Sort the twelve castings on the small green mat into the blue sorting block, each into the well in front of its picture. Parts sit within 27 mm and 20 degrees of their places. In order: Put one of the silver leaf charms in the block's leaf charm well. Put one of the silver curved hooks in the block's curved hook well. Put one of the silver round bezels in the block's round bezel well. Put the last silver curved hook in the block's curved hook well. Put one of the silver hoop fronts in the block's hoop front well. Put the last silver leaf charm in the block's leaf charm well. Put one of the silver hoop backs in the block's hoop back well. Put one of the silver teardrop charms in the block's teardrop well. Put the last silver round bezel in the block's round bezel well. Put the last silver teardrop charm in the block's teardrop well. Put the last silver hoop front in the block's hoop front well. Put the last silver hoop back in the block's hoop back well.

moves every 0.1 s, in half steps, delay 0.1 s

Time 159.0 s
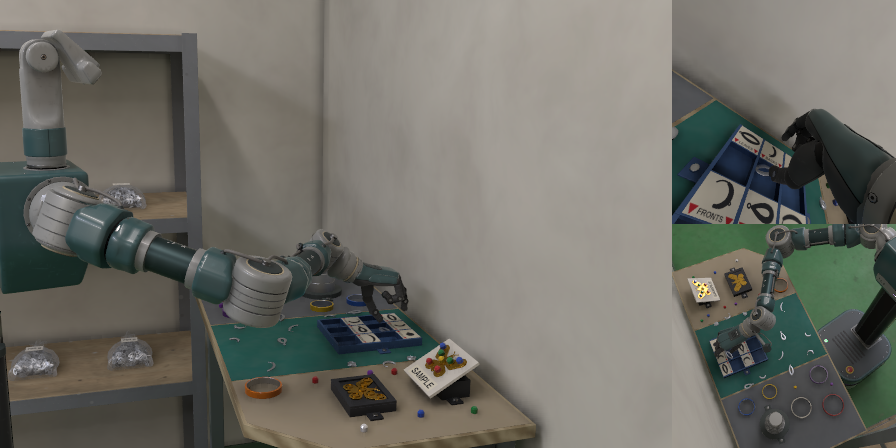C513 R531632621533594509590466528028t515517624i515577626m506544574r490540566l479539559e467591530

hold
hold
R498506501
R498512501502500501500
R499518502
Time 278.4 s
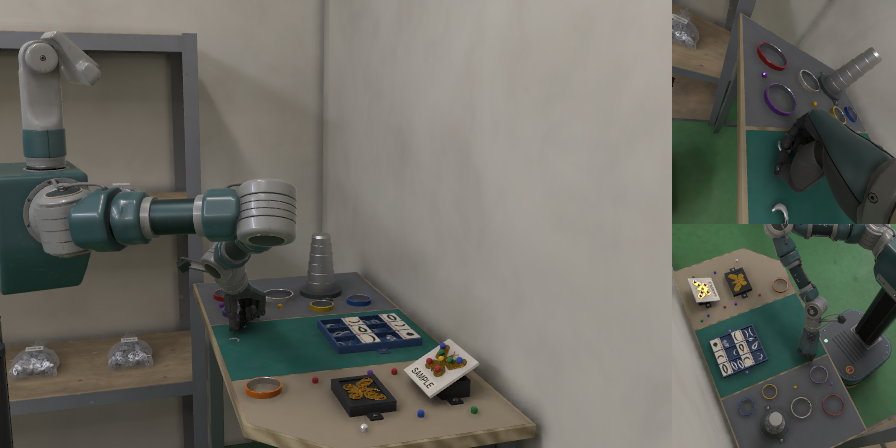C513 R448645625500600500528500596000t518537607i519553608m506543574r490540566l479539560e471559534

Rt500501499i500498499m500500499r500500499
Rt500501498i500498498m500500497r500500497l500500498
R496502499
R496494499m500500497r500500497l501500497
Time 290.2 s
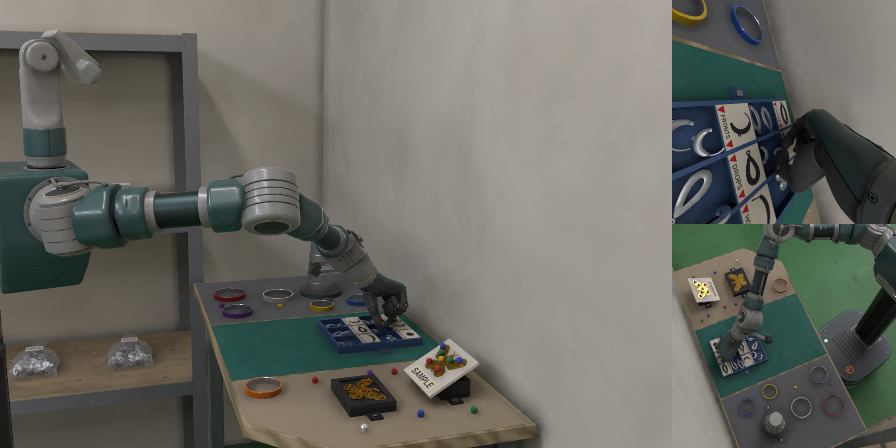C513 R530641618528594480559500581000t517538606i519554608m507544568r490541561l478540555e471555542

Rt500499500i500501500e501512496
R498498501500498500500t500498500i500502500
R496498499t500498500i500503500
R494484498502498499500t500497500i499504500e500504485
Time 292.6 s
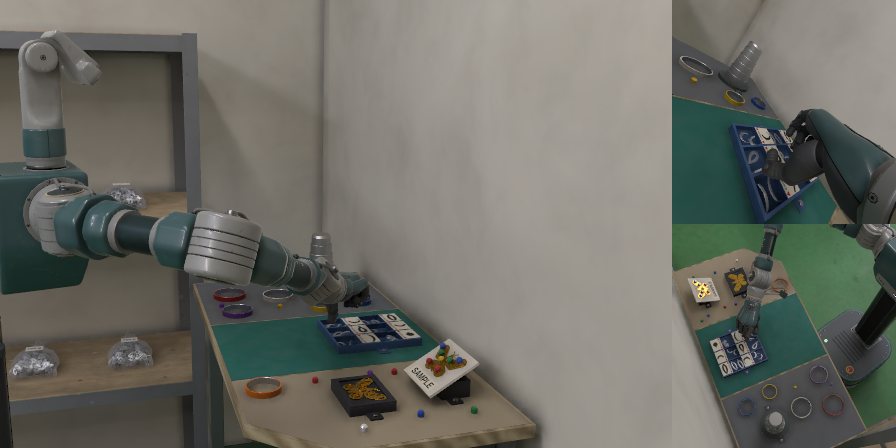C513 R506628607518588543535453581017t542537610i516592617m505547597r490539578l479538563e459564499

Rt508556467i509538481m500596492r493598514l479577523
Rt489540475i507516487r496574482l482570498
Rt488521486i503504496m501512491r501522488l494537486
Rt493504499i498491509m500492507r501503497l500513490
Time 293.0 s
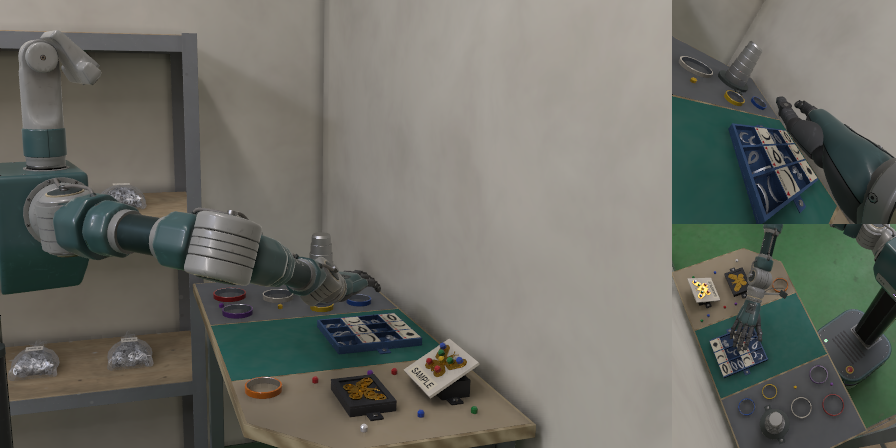C513 R506628607518588543535453581031t561600576i526641599m504650605r482638604l459613594e459564499

Rt498486509i491461526m499452521r501480512l502498502
Rt491471514i490431527m500411500r503431509l507462514
Rt479460509i495425515m502412466r506408474l515427496
Rt468456498i500445500m503448450r506432450l515432467
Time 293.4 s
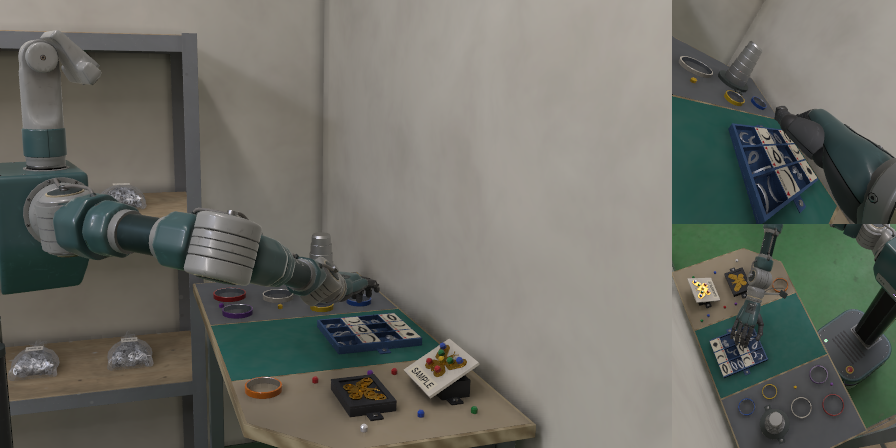C513 R506628607518588543535453581000t554589585i517603624m503596625r484608618l462606598e459564499

Rt476470494i502472496r503475455l504463458
Ri500492498m501497487r501497481l505492474
Ri500496499r500500494l504500492
R498502501t497498499i500498500r500500498l502500497
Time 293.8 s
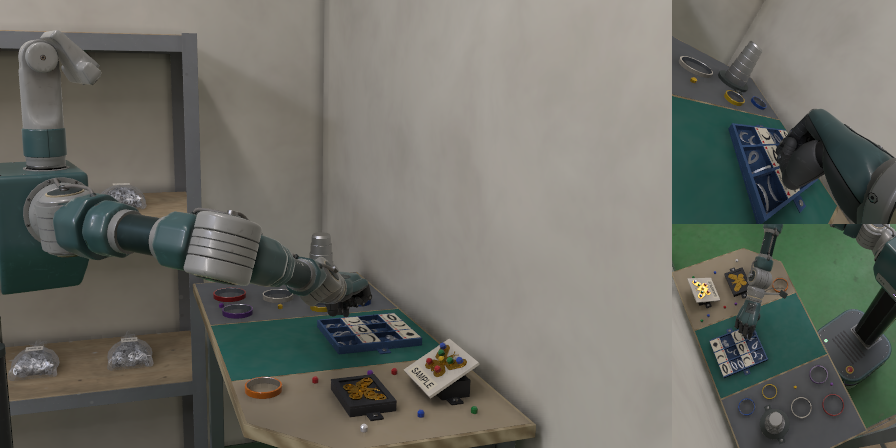C513 R506628607518588543535453581000t523546582i517550625m506544575r490540568l476539562e459564499

R498522501t498498499
R496542501t499499499
R496536501t499499499
R498514499
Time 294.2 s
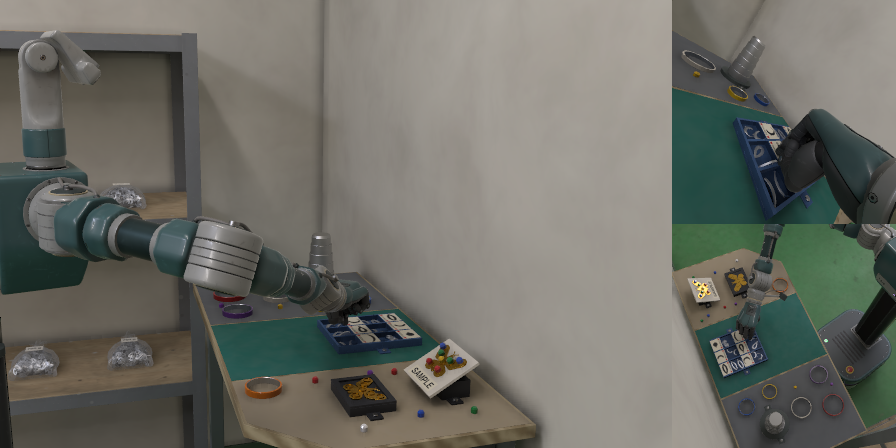C513 R506634607518589543535453581000t521544581i517548624m507543575r490540566l478539560e459568499

Rt500500499
Ri500501500
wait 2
R495502503i500502501
R495506503
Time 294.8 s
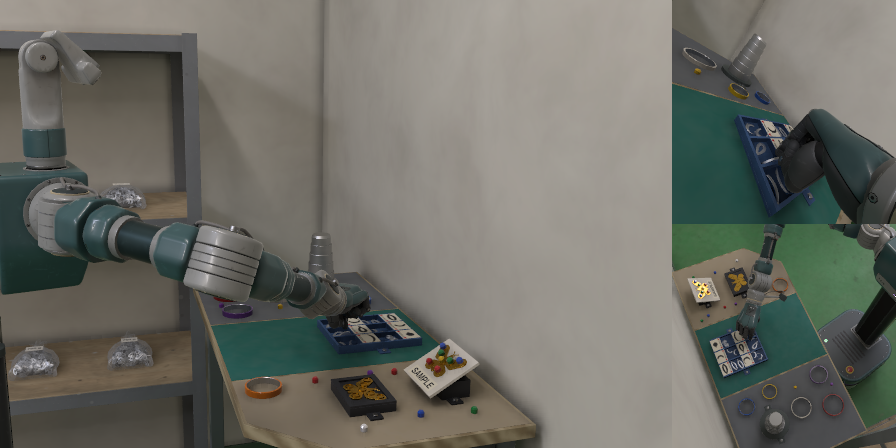C513 R506635607518588543535453581000t521544580i518546624m507543575r490540566l478539560e459570499

R495508503
R498504499
R496504499
R497502497
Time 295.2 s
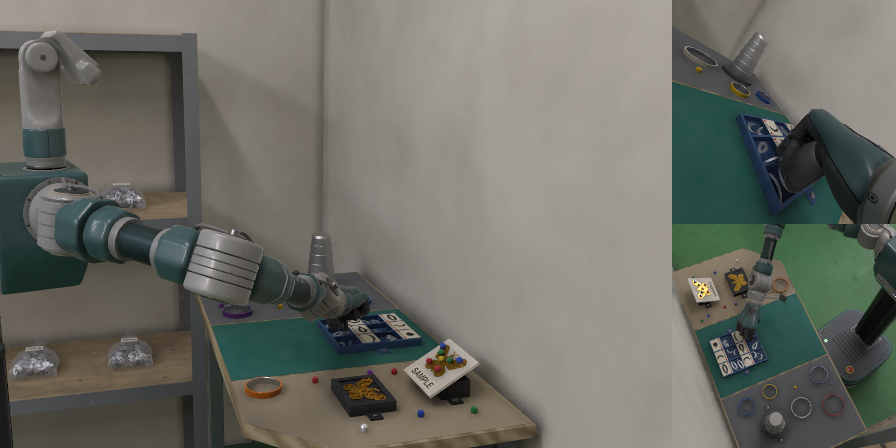C513 R506636607518588543535453581000t521544580i518548625m507543575r490540566l478539560e459571499

hold
R499500498
hold
R498500499
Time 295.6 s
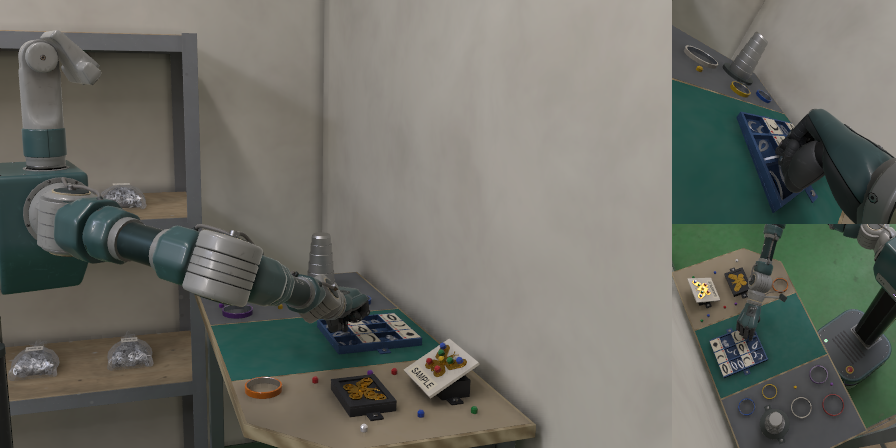C513 R506637607518588543535453581000t521544580i518548625m507543575r490540566l478539560e458572498

hold
hold
R498502501
hold
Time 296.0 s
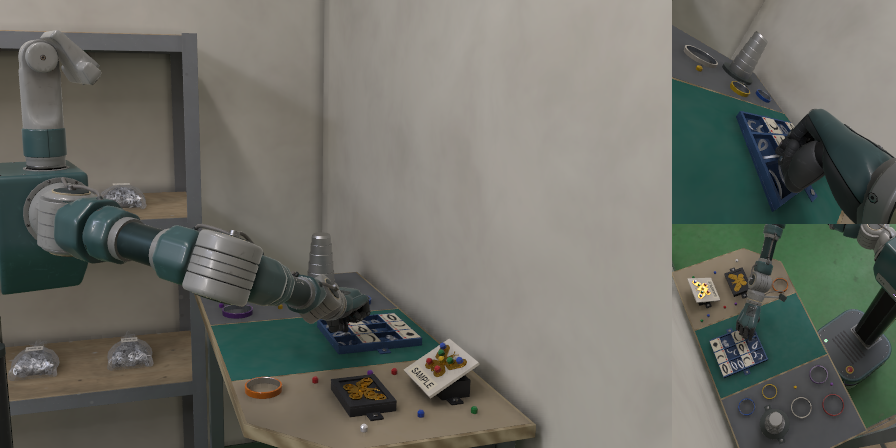C513 R506637606518588543535453581000t521544580i518548625m507543575r490540566l478539560e458572498

R496502501
R495502503i499500500
R495504503
R497504503
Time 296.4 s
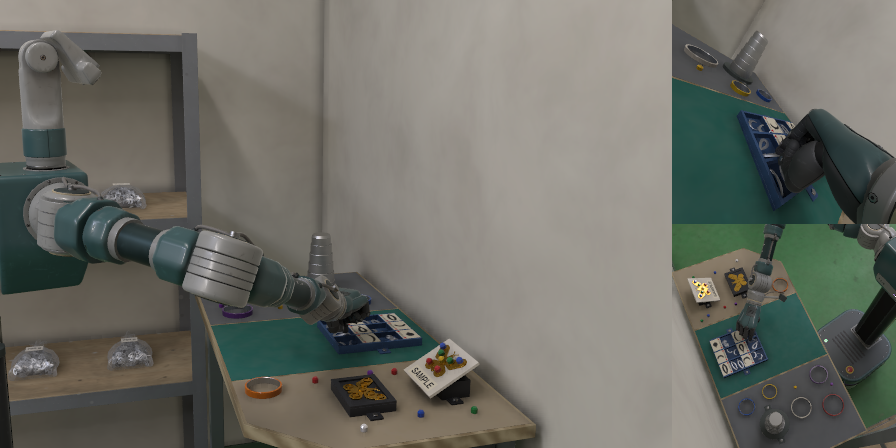C513 R506637607518588543535453581000t521544580i517548625m507543575r490540566l478539560e458572498

R497504503
R497502503
hold
hold
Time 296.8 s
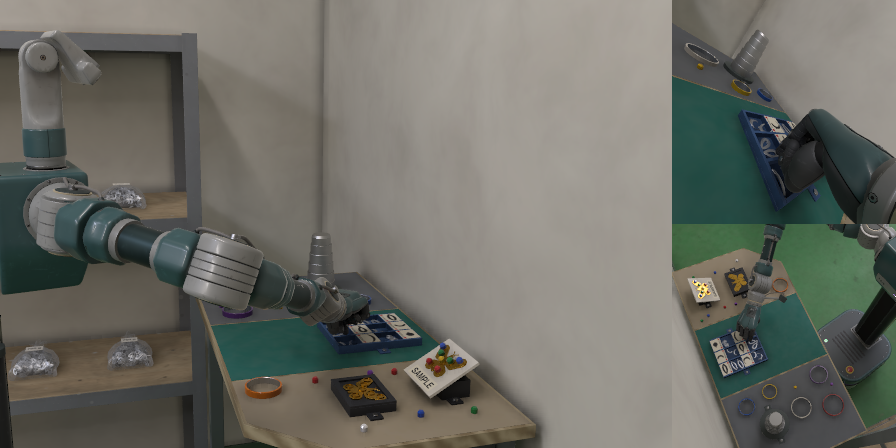C513 R506638607518588543535453581000t521544580i517548625m507543575r490540566l478539560e458573499

hold
hold
hold
R495498503
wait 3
R496490501
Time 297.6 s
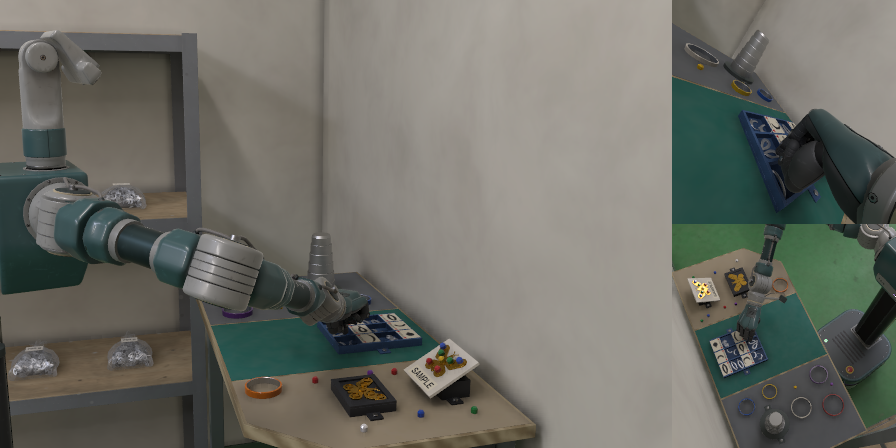C513 R506638607518588543535453581000t521544580i517548625m507543575r490540566l478539560e458573499

R495482503
R493472502
R493472502
R496478501
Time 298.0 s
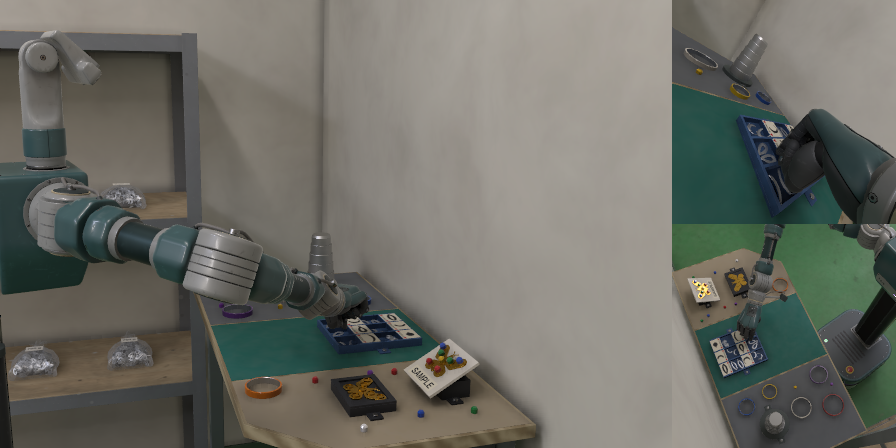C513 R506634607519588543535453581000t521544580i517548625m507543575r490540566l478539560e458571498

R496492501
hold
hold
hold
R493478504496504499500
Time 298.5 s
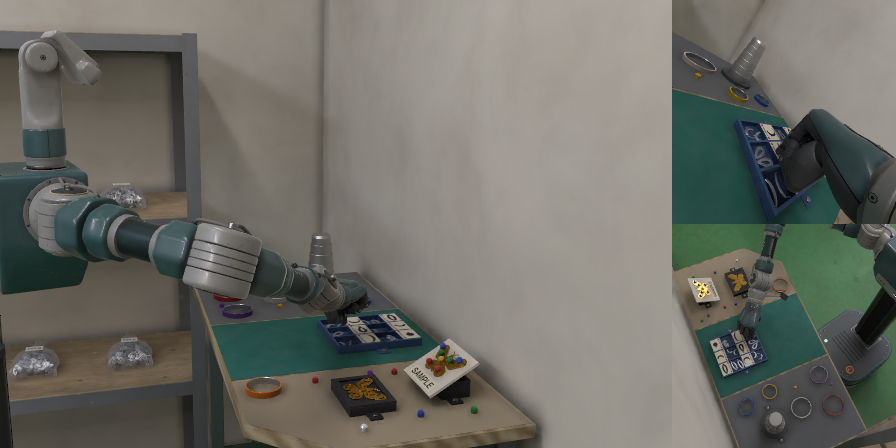C513 R505632607518588543535453581000t521544580i517548625m507543575r490540566l478539560e458569498

R489456510488510497500
R478448519477518494500e504482507
R468454529469524492500
R451458545476532496500
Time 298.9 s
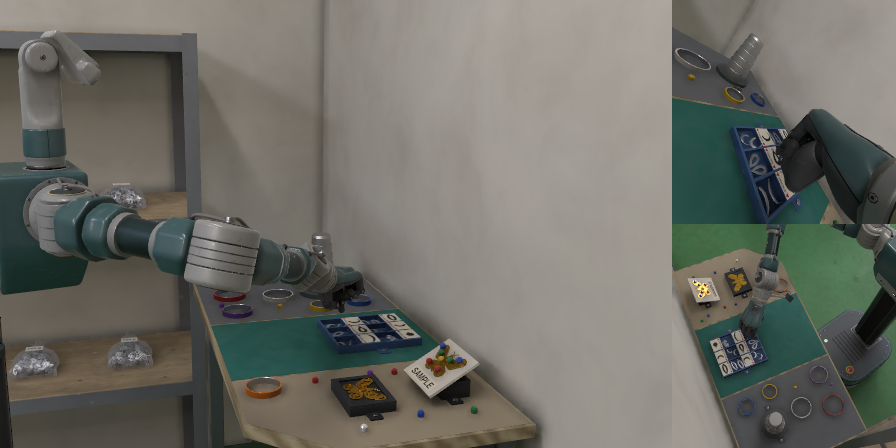C513 R503625609524592531541461583000t521544580i517548625m507543575r490540566l478539560e458567498

R437462556493538502500
R428470561508538508500
R428478561513534512500e530514566
R438488554511526511500e526510565
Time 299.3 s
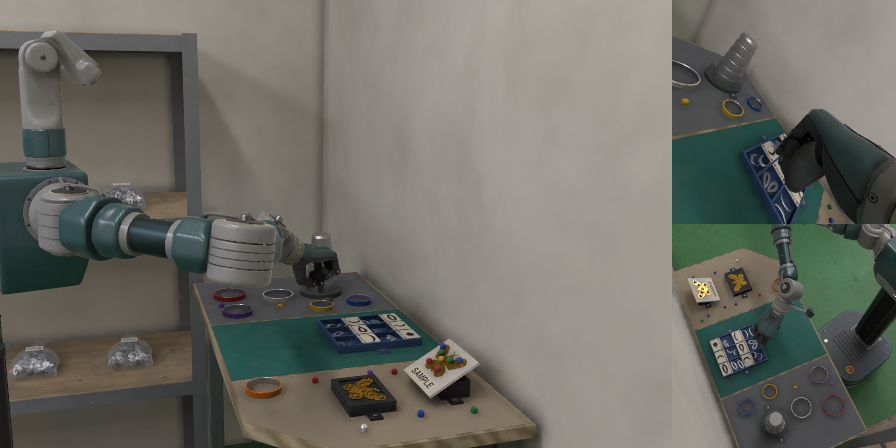C513 R491618620528594522561465571000t521544580i517548625m507543575r490540566l478539560e464568508

R454494541507518506500e520510551
R472500521e509510527
R488500507e503500511
R496500501500500500500e501498498
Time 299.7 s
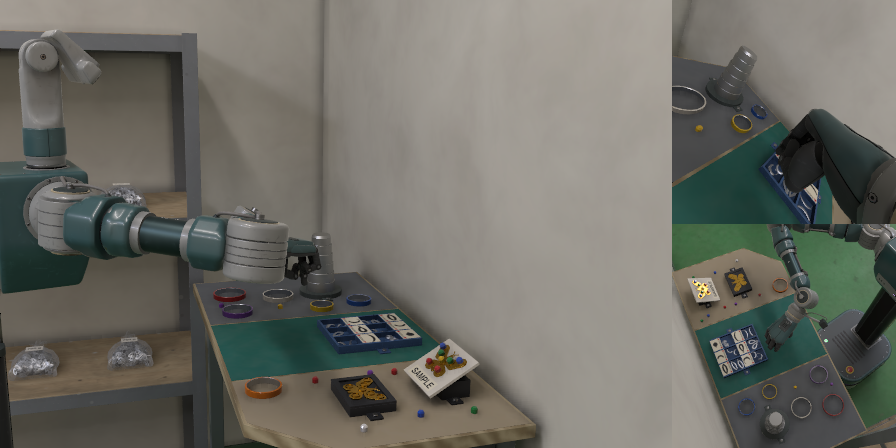C513 R483617627526594523570465563000t521544580i517548625m507543575r490540566l478539560e468570519

hold
hold
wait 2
Rt500500502i500503501
Rt499498518i499517504m499501511r500499505l500500501
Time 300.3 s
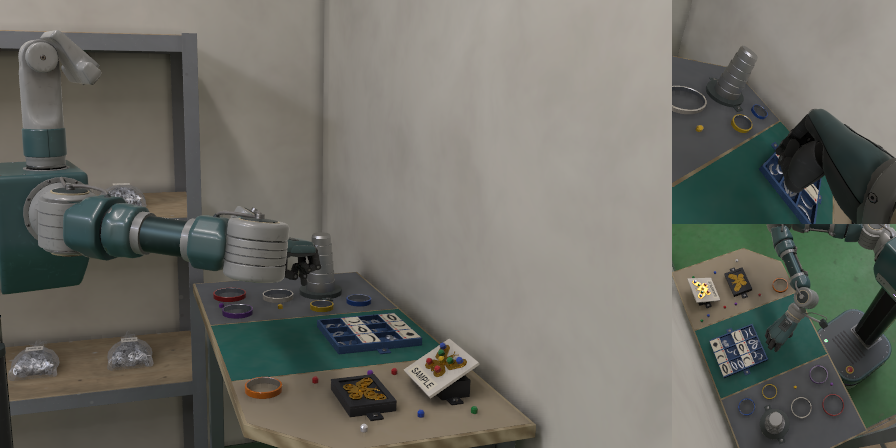C513 R483617627526594523570465563000t521544580i517548625m507543575r490540566l478539560e468570519

Rt496481538i500537504m498512532r499501524l501497514
Rt495458540i502547499m498540546r498527550l498510539
Rt495449523i504534497m498559536r498554549l494543546
Rt498464506i504523495m500542517r499563527l493563527
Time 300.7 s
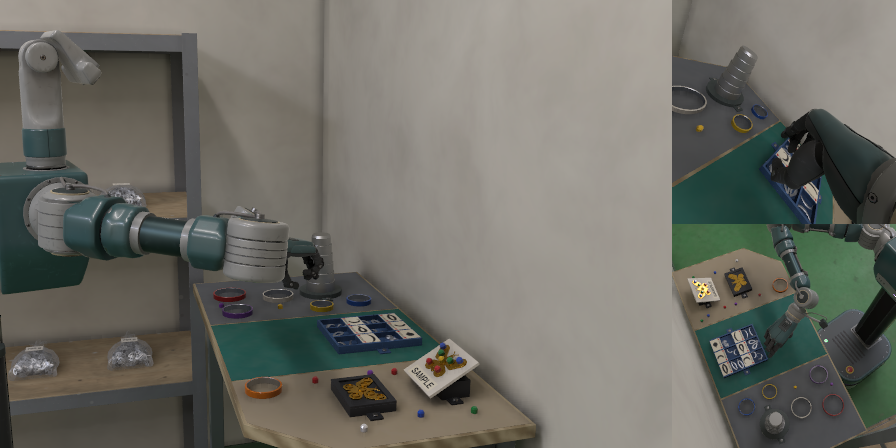C513 R483617627526594523570465563028t518526618i517583629m505556609r489543595l478536579e468570519

Rt499483499m500523502r500534506l496553502
Rt500493498m500510499r500517498l501522495
Rr500507498l500509495
Rm500504500l500505498
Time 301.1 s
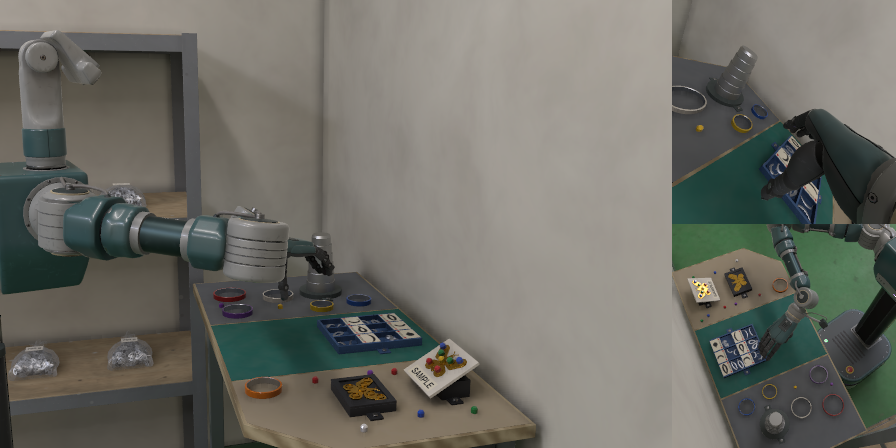C513 R483617627526594523570465563096t515489623i521602625m504604625r488603623l473600604e468570519

Rt500499500
hold
hold
hold
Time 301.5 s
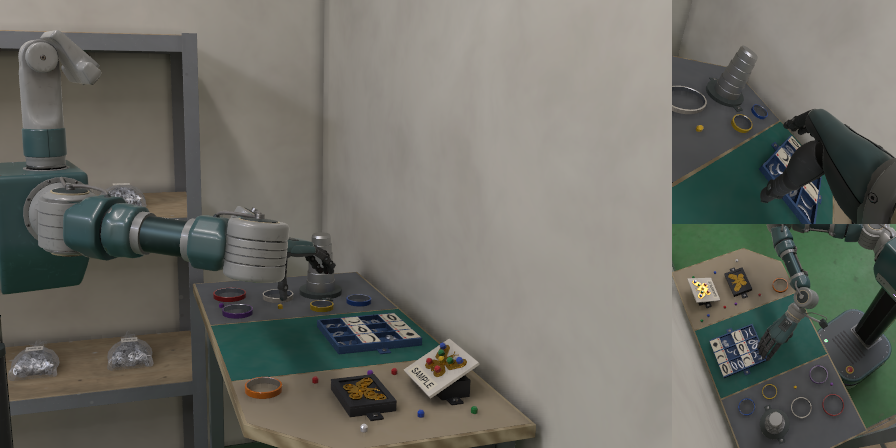C513 R483617627526594523570465563096t515487623i521602625m504606625r488606621l472604602e468570519

Rt503502501i501506498l500499501
Rt530521502i502514494m500507499r499503499
Rt555551491i504530483m500518496r498512496l498503498
Rt554578471i505533477m500534487r497520492l495506496
Rt519587455i504529476m500532484r496529482l491513489
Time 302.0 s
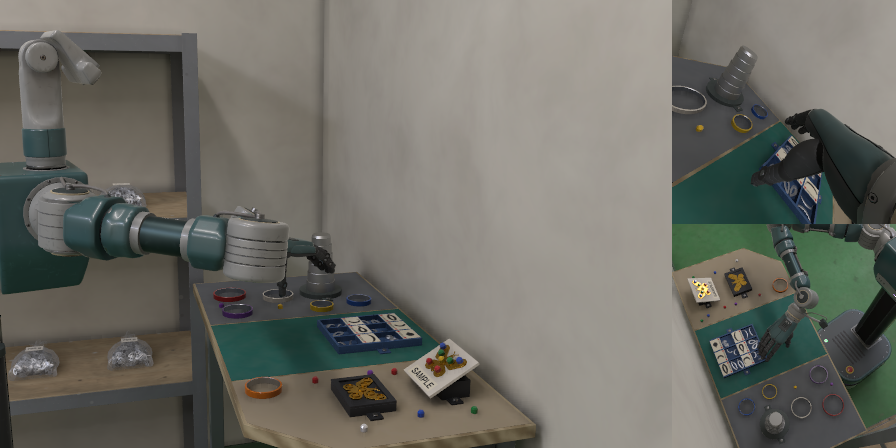C513 R483617627526594523570465563092t548508624i523615620m504615624r487611620l472604602e468570519

Rt485568460i502515486m501525483r497524482l490516485
Rt477538477m501513489r498515487l493515484
Rt490510494i500499501m500503497r499502498l497506493
Rt497495505i494479518m499481513r500491508
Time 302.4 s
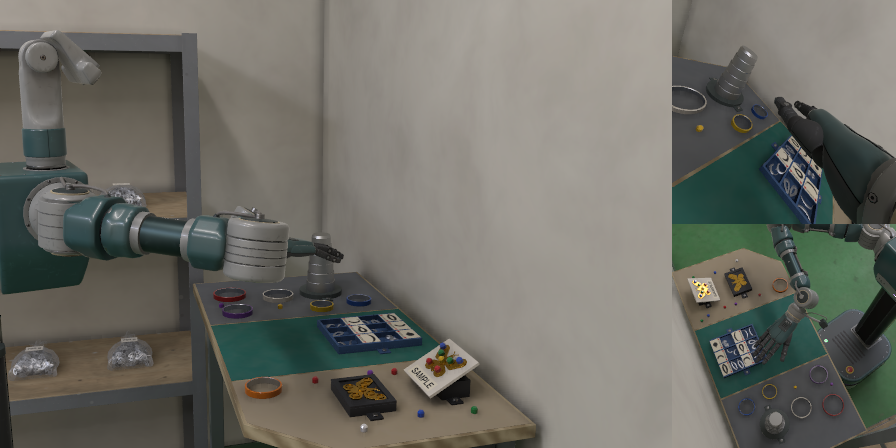C513 R483617627526594523570465563032t562599577i526642599m505651605r483642601l462618591e468570519

Rt495480512i491447529m499434520r502454521l501484511
Rt484468511i492422523m501403488r505414501l508445512
Rt472459502i496433508m502420460r506414463l515424484
Rt470462493m503462456r505450447l513442458
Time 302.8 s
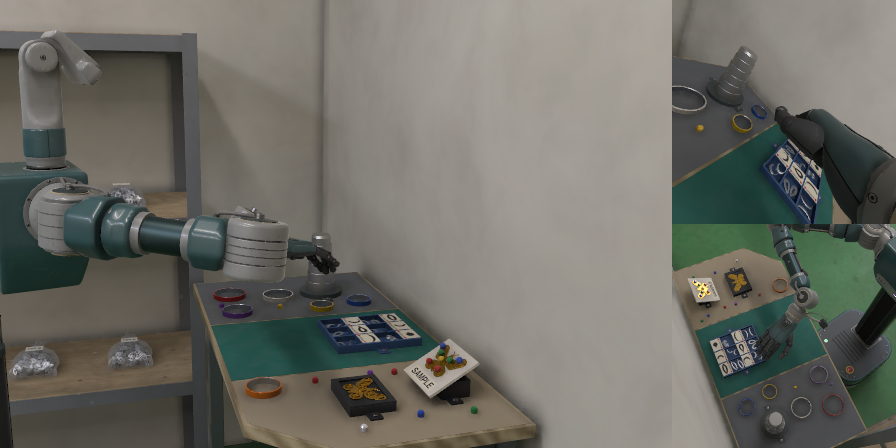C513 R483617627526594523570465563000t552583588i517591628m503582622r485590620l464596604e468570519

Rl511478460
Rt491489497i500496499l503498481
Rt497497499i501496499m500500495r500500496l501500494
R511504499500502500500t498498499i501496499m500500496l500500498
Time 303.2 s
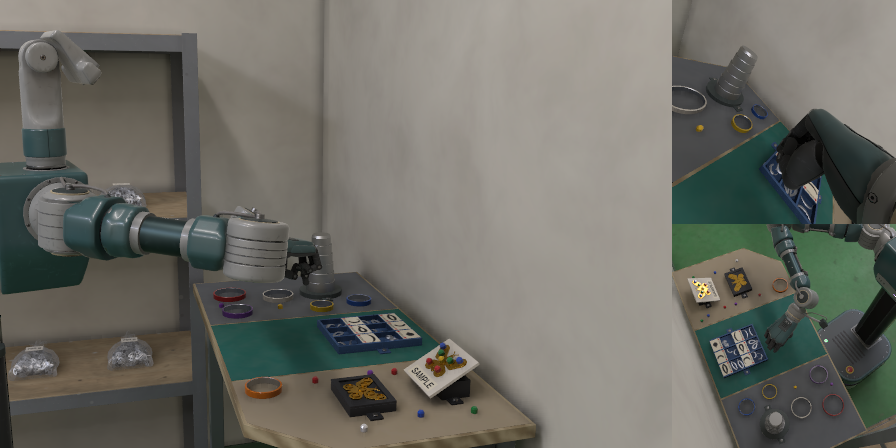C513 R483617627526594523570465563000t523546582i516552626m506544578r490540568l478539562e468570519

R537514493500504500500
R568532485501508498500
R591554479501516496500
R586568480503518497500
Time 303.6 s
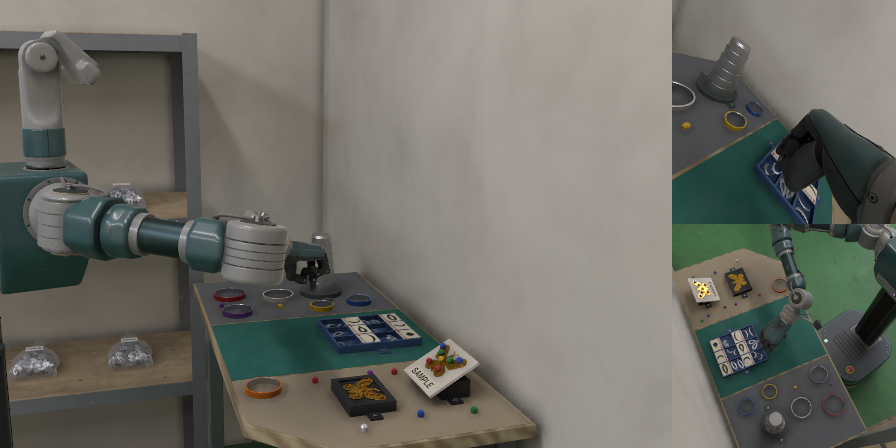C513 R490620626527594522571465561000t521544581i517549625m506544574r490540566l478539560e468572518

R557570488502514499500e498532506
R526554495502508499500e500520508
R506528500e499514504
hold
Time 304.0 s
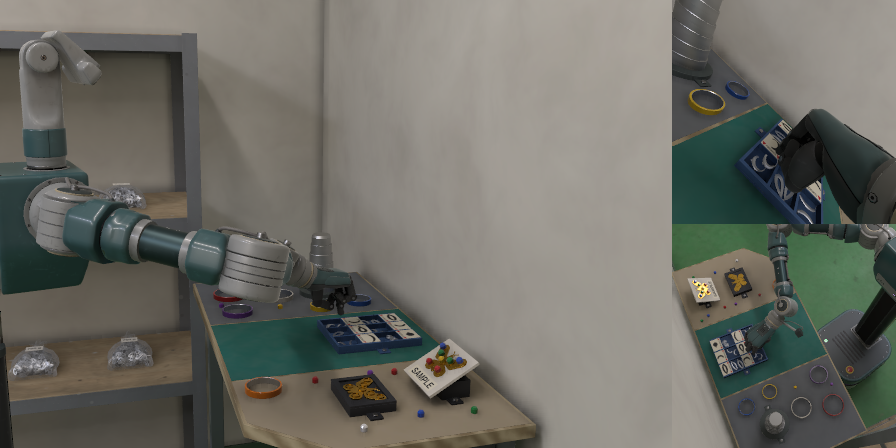C513 R504634623530593521577464553000t521544581i517548625m506544574r490540566l478539560e467578519

hold
hold
R498514499
R498526499
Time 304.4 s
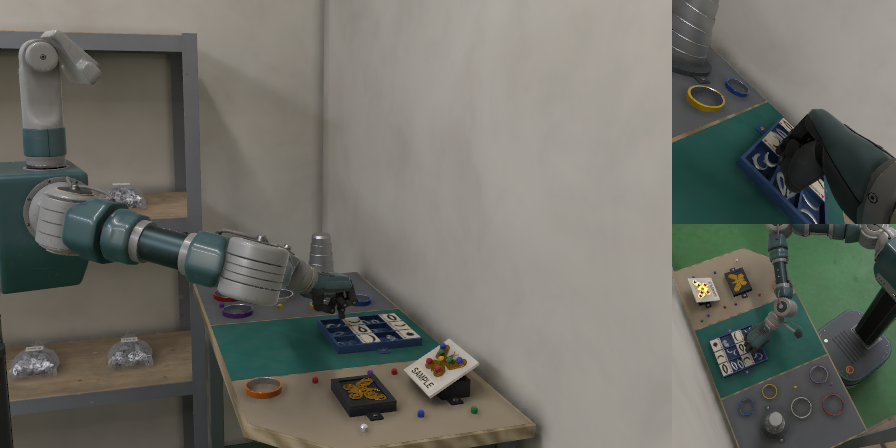C513 R504635623530593521577463552000t521544581i517548625m506544574r490540566l478539560e467579519

R496530501
R498520501
R494510500
R490502499
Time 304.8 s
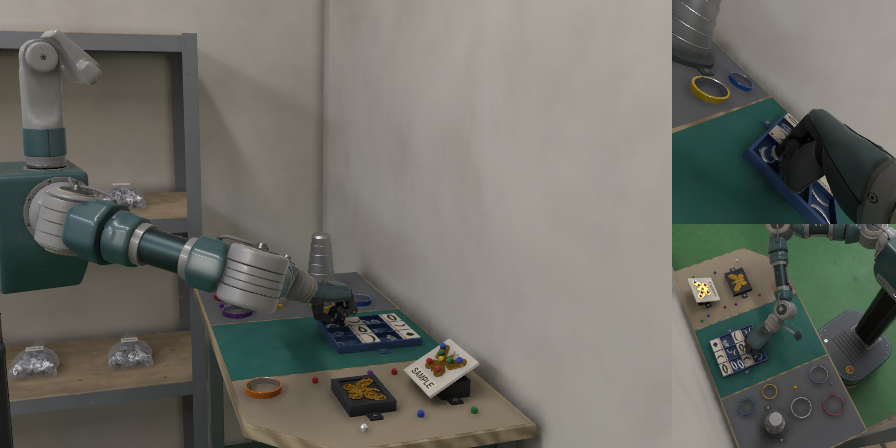C513 R504641622530593521577463553000t521544581i517548625m506544574r490540566l478539560e467582519

R487498501
R487498501
R491490502
R496482501
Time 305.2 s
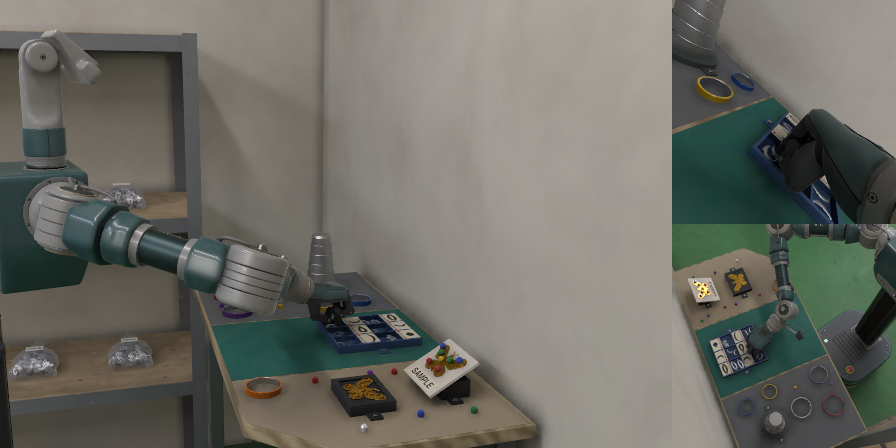C513 R502640622530593521577463553000t521544581i517548625m506544574r490540566l478539560e466582519

R498466499e503478497
R498458499
R496468501
hold
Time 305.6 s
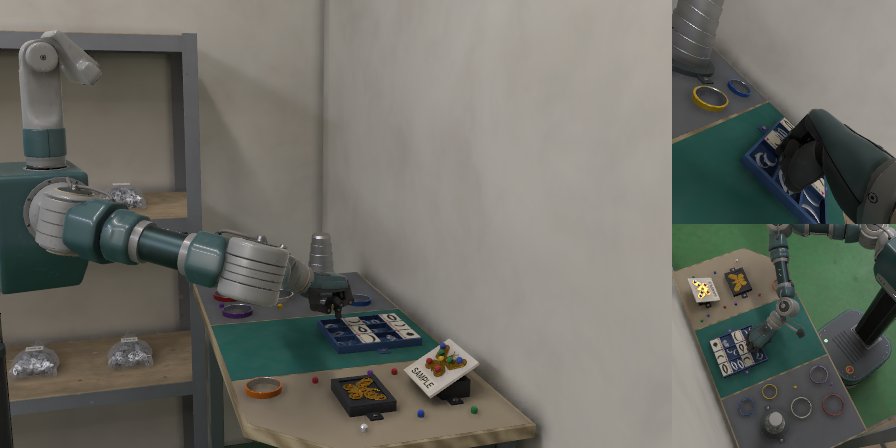C513 R502635622531593521577463552000t521544581i517548625m506544574r490540566l478539560e467579518

R498498501
hold
R498498501
hold
R493482502
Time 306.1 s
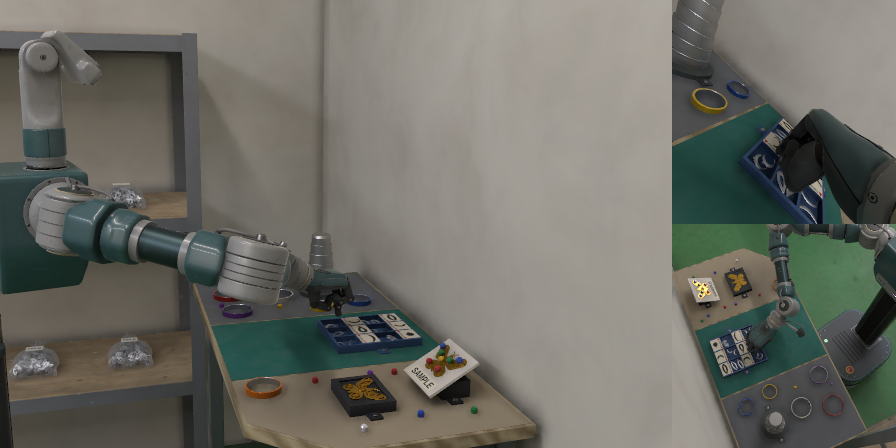C513 R502633622530593521577463552000t521544581i517548625m506544574r490540566l478539560e467578518

R489454503
R467432508499500502500
R431426517501500504500e506468508
R411440522502500507500e508472515
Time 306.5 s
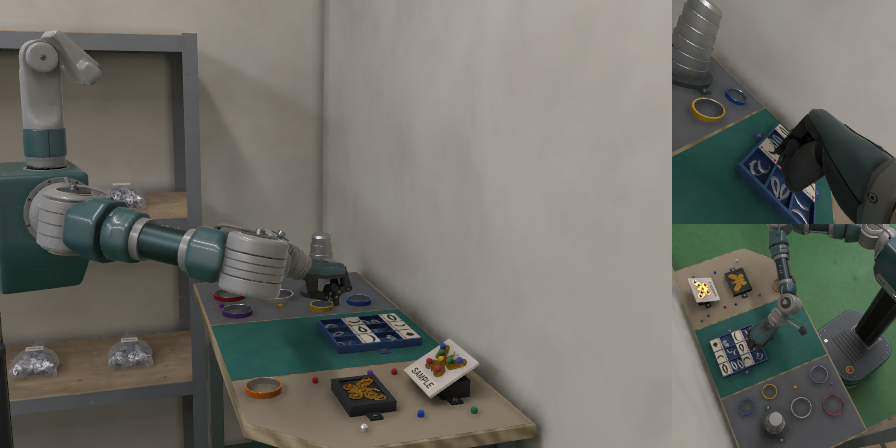C513 R499626623530593521577463552000t521544581i517548625m506544574r490540566l478539560e467575518

R416464521
R443488514501500504500
R471498507
hold
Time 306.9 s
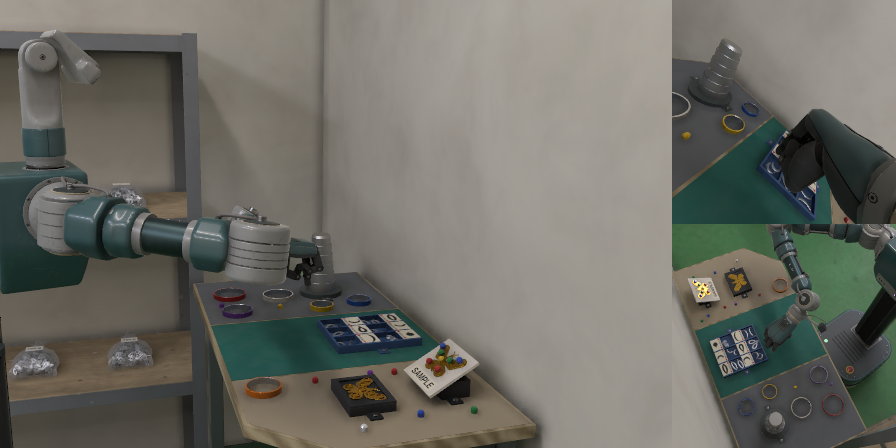C513 R484617627527594522578465552000t521544581i517548625m506544574r490540566l478539560e469572522

hold
hold
Rt500500502i499502501m500500501
Rt499498517i499517503m499501511r500499505l500500501
Rt497481537i500531504m498511532r500501524l501497514
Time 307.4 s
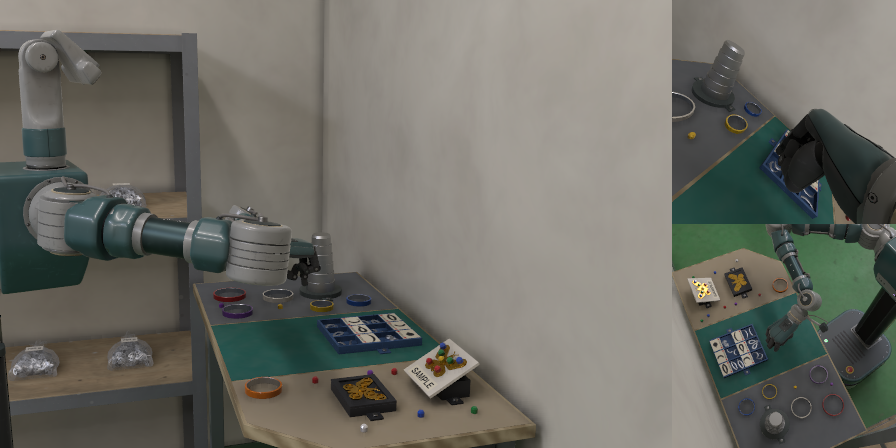C513 R483617627526594523578466552000t521544581i517549625m506544574r490540566l478539560e469572522

Rt495458540i501549500m498541546r498527550l499510539
Rt495449523i503539498m499554537r498554549l494544546
Rt497464506i504524497m500544517r498563527l493565526
Rt499483499i503512497m500523502r500534506l496553502
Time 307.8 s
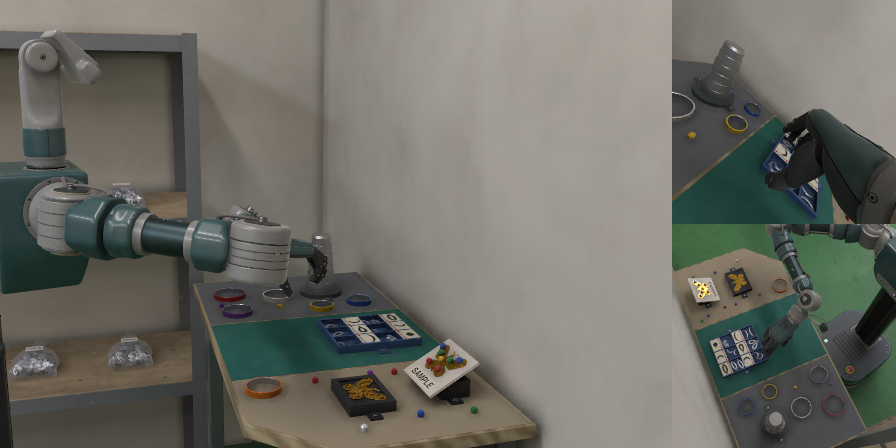C513 R483617627526594523578466552078t516499625i519597627m504589625r488578622l475564608e469572522

Rt500493498m500512499r500517498l500521495
Rt500497499r500507498l501507496
Rl500504498
Rl500503499
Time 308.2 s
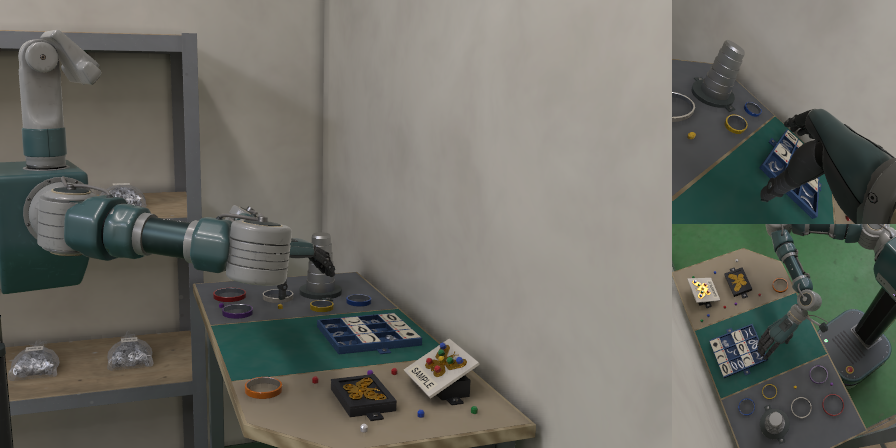C513 R483617627526594523578466552096t515488623i521605624m504605625r487604622l473600604e469572522

hold
Rl500501500
hold
hold
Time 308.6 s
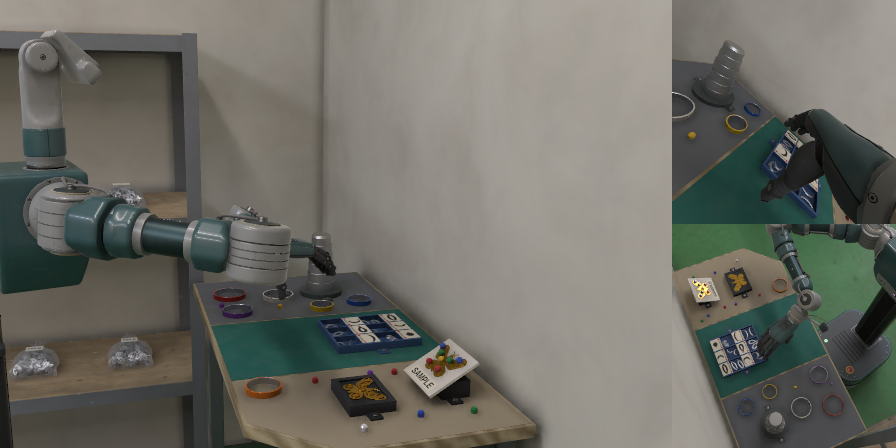C513 R483617627526594523578466552096t515488623i521605624m504606625r487607621l472604602e469572522

hold
hold
hold
hold
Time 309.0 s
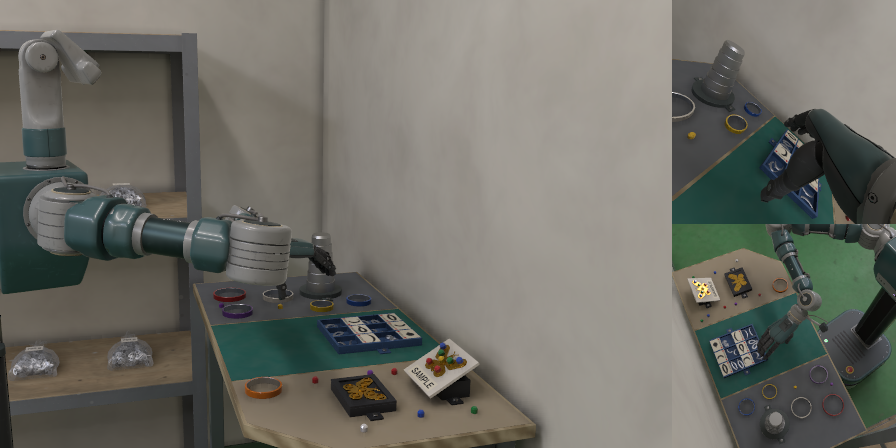C513 R483617627526594523578466552096t515488623i521605624m504606625r487607621l473603603e469572522

done
